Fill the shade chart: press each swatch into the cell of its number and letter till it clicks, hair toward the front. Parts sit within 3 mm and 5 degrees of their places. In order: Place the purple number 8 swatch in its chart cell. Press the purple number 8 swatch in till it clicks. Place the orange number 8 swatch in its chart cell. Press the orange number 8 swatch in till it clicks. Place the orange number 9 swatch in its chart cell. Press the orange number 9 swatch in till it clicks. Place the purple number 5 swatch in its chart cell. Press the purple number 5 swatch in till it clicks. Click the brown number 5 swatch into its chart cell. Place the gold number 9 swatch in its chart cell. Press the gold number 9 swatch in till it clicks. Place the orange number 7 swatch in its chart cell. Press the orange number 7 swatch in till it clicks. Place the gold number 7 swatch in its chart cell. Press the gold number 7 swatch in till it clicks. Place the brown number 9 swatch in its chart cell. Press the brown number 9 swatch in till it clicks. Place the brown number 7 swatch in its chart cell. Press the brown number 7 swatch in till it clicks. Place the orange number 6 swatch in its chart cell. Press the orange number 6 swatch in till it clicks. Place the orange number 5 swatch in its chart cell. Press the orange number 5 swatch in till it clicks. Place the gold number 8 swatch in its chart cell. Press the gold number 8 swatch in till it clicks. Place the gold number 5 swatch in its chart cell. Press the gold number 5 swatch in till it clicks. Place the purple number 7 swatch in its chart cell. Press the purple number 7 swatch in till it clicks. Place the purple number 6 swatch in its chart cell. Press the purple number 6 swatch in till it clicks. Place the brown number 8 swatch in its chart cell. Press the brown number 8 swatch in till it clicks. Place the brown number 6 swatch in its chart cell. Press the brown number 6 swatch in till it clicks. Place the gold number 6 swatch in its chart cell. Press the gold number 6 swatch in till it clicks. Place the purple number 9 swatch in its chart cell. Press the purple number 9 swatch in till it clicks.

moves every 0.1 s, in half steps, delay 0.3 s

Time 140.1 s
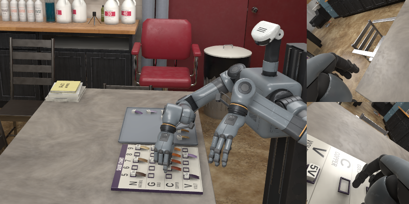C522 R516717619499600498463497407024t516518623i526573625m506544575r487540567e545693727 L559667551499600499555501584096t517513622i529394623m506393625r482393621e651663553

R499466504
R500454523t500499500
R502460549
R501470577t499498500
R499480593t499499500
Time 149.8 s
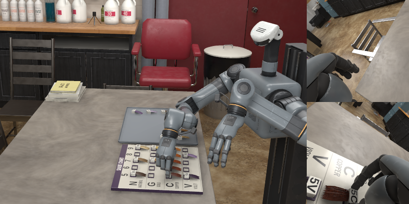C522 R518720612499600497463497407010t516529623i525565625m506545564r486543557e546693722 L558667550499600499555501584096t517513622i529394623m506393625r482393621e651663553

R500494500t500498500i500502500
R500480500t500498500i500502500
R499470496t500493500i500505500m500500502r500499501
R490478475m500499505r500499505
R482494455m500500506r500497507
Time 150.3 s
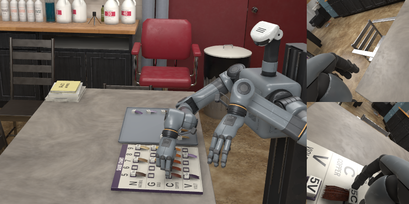C522 R518717612499600497463497407014t516526623i525568625m506545564r486543557e546692722 L558667550500600499555501584096t517513622i529394623m506393625r482393621e651663553

R485506463m500500506r500498507
R495512483i500501500m500500506r500499505
R499516497r500500503
R498522499t501500500m500500503
R498530499
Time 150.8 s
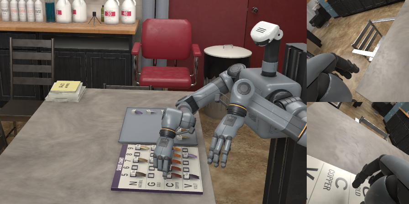C522 R515717605499600497463497407023t516519623i526573625m506544572r487540565e545689714 L558667550499600499555501584096t517513622i529394623m506393625r482393621e651663553

R497538501m500500501
R497540501
Rt502501501
hold
hold
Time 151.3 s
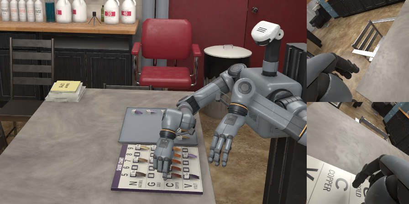C522 R515717604499600498463497407024t516519623i526573625m506544575r487540566e545689713 L559667551499600499555501584096t517513622i529394623m506393625r482393621e651663553

R497522503t503501501
R499506504
R499486502t503501501
R499466504t502501501
R494454523t499500500
R490458547
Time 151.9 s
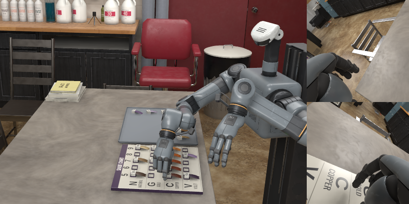C522 R515716605500600498463498407022t518520624i526573625m506544575r487540566e545688714 L558668550500600499555501584096t517513622i529394623m506393625r482393621e651663553

R482472570e488498564
R478480588
R478484598
R479486603500498500500
R483490604
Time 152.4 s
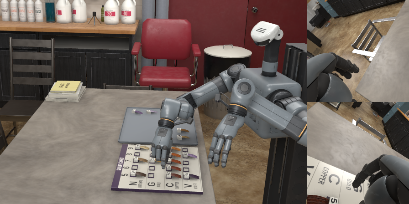C522 R512707616499600497463496407022t517520624i526573625m506544575r487540566e542687726 L558667550499600499555501584096t517513622i529394623m506393625r482393621e651663553

R485494605501498498500
R488494606
R492494607501496498500
R497496607
R498498608501496498500
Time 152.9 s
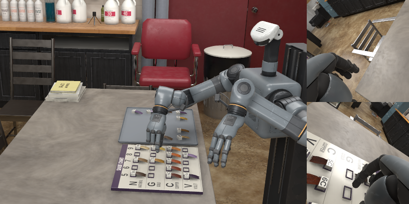C522 R507704644498600496464496407022t517520624i526573625m506544575r487540566e546689750 L558667550499600499555501584096t517513622i529394623m506393625r482393621e651663553

R501498606
R505498606502496501500
R510498605502496501500
R514500606501496498500
R518500606501496498500
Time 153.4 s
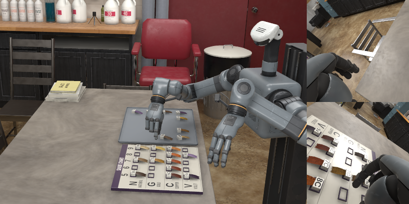C522 R507703674498600496467496406022t517520624i526573625m506544575r487540566e558688773 L558667550499600499555501584096t517513622i529394623m506393625r482393621e651663553

R520500607501496498500e572488561
R523502605501496498500
R525502604501496498500
R528502603501496498500
R530504602501496498500
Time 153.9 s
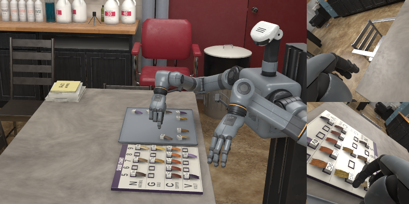C522 R512703702498600496470496405022t517520624i526573625m506544575r487540566e577684791 L558667550499600499555501584096t517513622i529394623m506393625r482393621e651663553

R533504600500496500500
R533504600
R535504601501496498500
R537506602
R539508600501498498500
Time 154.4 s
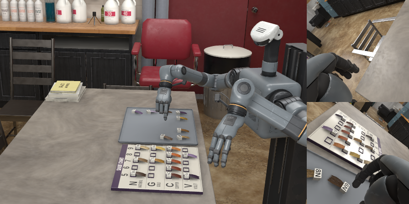C522 R521704730498600496474496404022t517520624i526573625m506544575r487540566e600685798 L558667550499600499555501584096t517513622i529394623m506393625r482393621e651663553

R542510599503498499500
R539510590
R532510577500498500500
R525512562
R520512547501498498500
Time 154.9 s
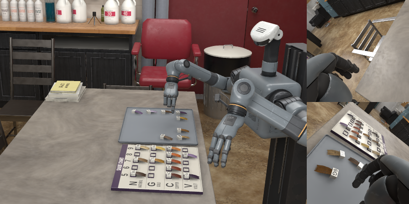C522 R532706756499600497476497403022t517520624i526573625m506544575r487540566e617689797 L558667550499600499555501584096t517513622i529394623m506393625r482393621e651663553

R514510528
R507510515
R502506507
hold
hold
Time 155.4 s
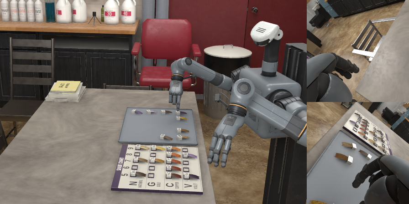C522 R538709769499600497478496403022t517520624i526573625m506544575r487540566e623691796 L558667550499600499555501584096t517513622i529394623m506393625r482393621e651663553

R502522501
R504544501
R504550501
R502544501
R500534500
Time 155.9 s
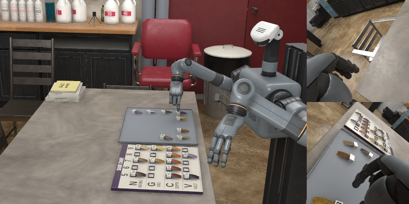C522 R538712769499600497478497403022t517520624i526573625m506544575r487540566e624692795 L558667550499600499555501584096t517513622i529394623m506393625r482393621e651663553

R500524500t500503500i500498500
R500518500t499509500i499493500
R500510500t500512500i499489500
R500504500t500511500i499489500
Rt501502499i500498499
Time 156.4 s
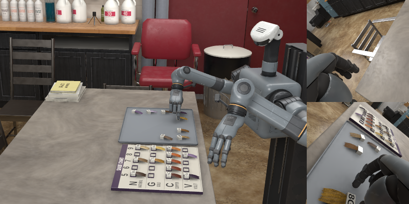C522 R539722770499600497478497403018t517523624i526571625m506544575r487540566e626694793 L558667550499600499555501584096t517513622i529394623m506393625r482393621e651663553

Rt501505498i500495498m500500498r500500498
Rt501510496i499491496m500500497r500500497
hold
Rt501511497i499489497m500500497r500500497
R499498497m500500497r500500497
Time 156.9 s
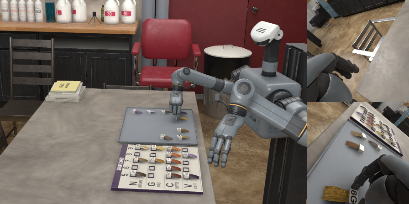C522 R538723770499600497478497403010t516528623i525566624m506544573r487540565e626694793 L558667550499600499555501584096t517513622i529394623m506393625r482393621e651663553

R498486495m500500497
R494470487t503511498m500500497r500500497
R483460469
R474456448i499490497m500500497r500501497
R464458428
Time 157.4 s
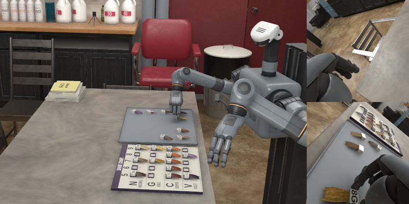C522 R538721769499600497478497403010t515529623i525565624m506544569r487540561e625694794 L558667550499600499555501584096t517513622i529394623m506393625r482393621e651663553

R456464413498502499500m500500497r500501498
R453472405
R453478403500502500500
R457482400500504500500m500501498r500501499
R459486399
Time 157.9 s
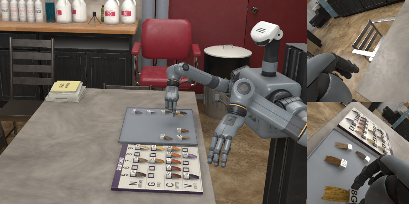C522 R528710751500600497477497403010t516529623i525565624m506544565r487542557e610691797 L558667550499600499555501584096t517513622i529394623m506393625r482393621e651663553

R460490397499504502500
R462492398499506502500
R464494396
R467496393497504501500
R470498392497504501500
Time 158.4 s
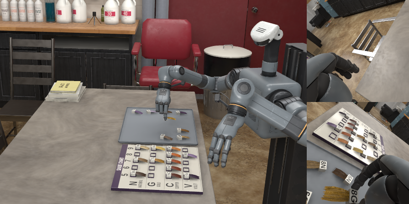C522 R515706721500600498474498404010t516529623i525565624m506545563r486543556e588686795 L558667550499600499555501584096t517513622i529394623m506393625r482393621e651663553

R472500391497504501500
R477502390499504502500
R479504389499504502500
R482506388499504502500
R486508389497504501500
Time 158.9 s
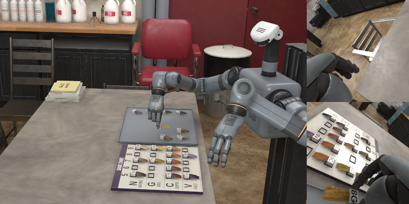C522 R508705695500600497471497404010t516529623i525565624m506545563r486543556e566688781 L558667550499600499555501584096t517513622i529394623m506393625r482393621e651663553

R489512399497504501500
R492514414
R494516432499502502500
R496516450499502502500
R498516470
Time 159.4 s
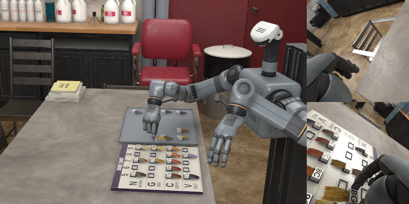C522 R503708666500600497467497406010t516529623i525565624m506545563r486543556e552690762 L558667550500600499555501584096t517513622i529394623m506393625r482393621e651663553

R499512485
R500508494
hold
hold
hold
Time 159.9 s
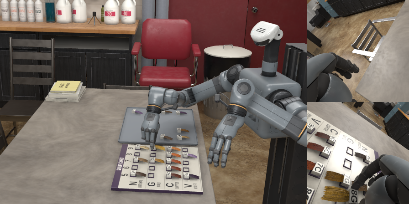C522 R502711656499600497466497406010t516529623i525565624m506545563r486543556e550692756 L558667550499600499555501584096t517513622i529394623m506393625r482393621e651663553

R504516508500508500500
R506534513500512500500
R505536510500508500500
R501528503
R500520500
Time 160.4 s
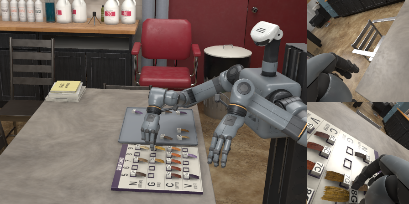C522 R503714657499600497463497407010t516529623i525565624m506545563r486543556e552694757 L558667550499600499555501584096t517513622i529394623m506393625r482393621e651663553

R500512500t502508498i499492498
R500506500t501503499i500497499
Rt500499500i500501500
R502500501t500499500i500501500
R500494500t500498500i500502500
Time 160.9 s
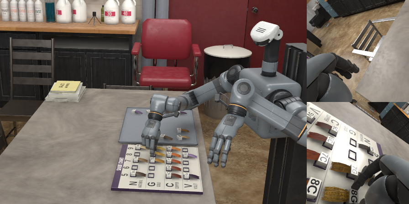C522 R503720658499600497461497408010t516529623i525565624m506545563r486543556e554696758 L558667550499600499555501584096t517513622i529394623m506393625r482393621e651663553

R500482500t500498500i500502500
R499470496t501493500i501506500m500499502r500499502
R490478475m500499506r500499505
R479494457m500500507r500500506
R483506464m500500506r500499505
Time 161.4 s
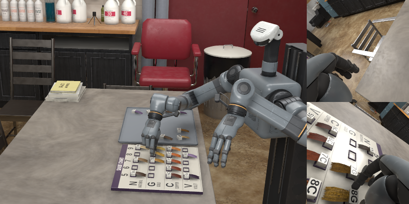C522 R503717658498600497461496408016t516525623i526569625m506545563r486542557e553695758 L558667550499600499555501584096t517513622i529394623m506393625r482393621e651663553

R491512482m500500506r500499505
R497516497r500499504
R500522500m500500503
R498530499m500500502r500500502
R498538499
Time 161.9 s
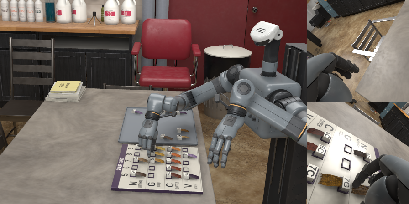C522 R500717651499600497461497408023t517519623i526573625m506544572r487541564e549694751 L558667550499600499555501584096t517513622i529394623m506393625r482393621e651663553

R497538501
hold
Rt501502501
Rt501503501
R497534503
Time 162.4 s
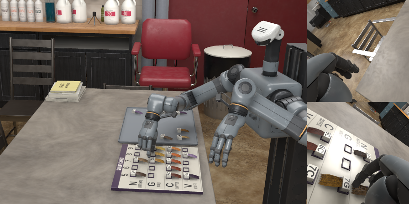C522 R500717651498600498461497408024t517518623i526573625m506544575r487541567e549694750 L559667551499600499555501584096t517513622i529394623m506393625r482393621e651663553

R499522504t500503501
R499506502t500503501
R499486502t500503501
R501466504
R504454525t500500499
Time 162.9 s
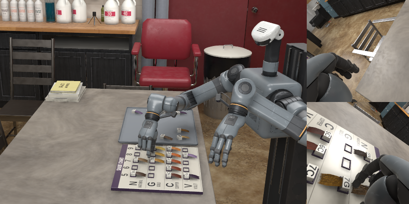C522 R500717651499600498461498408023t517519624i526573625m506544575r487541567e549694750 L558667551499600499555501584096t517513622i529394623m506393625r482393621e651663553

R508458549t500498499
R510470575
R510478592
R512484604500496500500
R515488609501494498500
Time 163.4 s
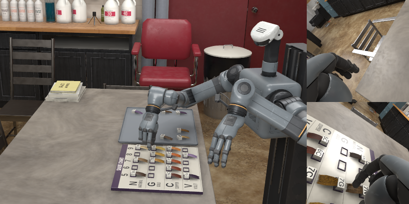C522 R501708658498600497461496408022t517520624i526573625m506544575r487541567e551691758 L558667550499600499555501584096t517513622i529394623m506393625r482393621e651663553

R514490611501492498500
R512492610501492498500
R512494610501490498500
R512496610501490498500
R512496610500488500500
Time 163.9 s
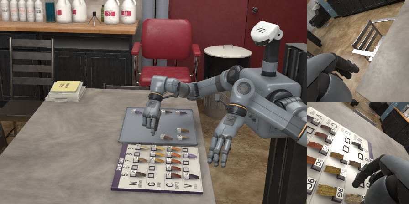C522 R505704690498600496465496406023t517519623i526573625m506544575r487541567e565688780 L558667550499600499555501584096t517513622i529394623m506393625r482393621e651663553

R512498612500486500500e562490541
R512498612503486499500e556496532
R512500612503488499500
R512500612501486498500
R512502612501486498500
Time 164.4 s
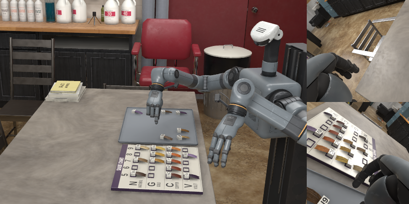C522 R508703717498600496475496403023t517519623i526573625m506544575r487541567e582684793 L558667550499600499555501584096t517513622i529394623m506393625r482393621e651663553

R512502612501486498500
R512504612500486500500
R510506611500486500500
R512506612503488499500
R512508612503488499500
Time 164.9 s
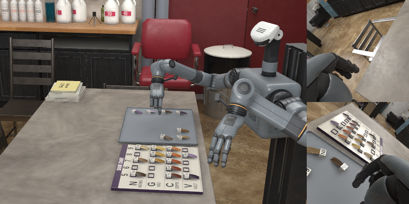C522 R513703750499600496489496401023t517519623i526573625m506544575r487541567e593684797 L558667550499600499555501584096t517513622i529394623m506393625r482393621e651663553

R512510610501488498500e512472513
R511512601501490498500e511458517
R509512588502492501500e509456516
R508512568502494501500e504462512
R506512551501494498500e500474506
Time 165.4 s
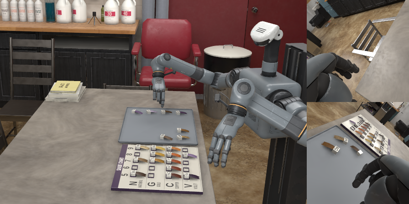C522 R516705776500600496499496400023t517519623i526573625m506544575r487541567e598679800 L558667550499600499555501584096t517513622i529394623m506393625r482393621e651663553

R503512533
R503512516502498501500
R500506506502498501500
hold
hold
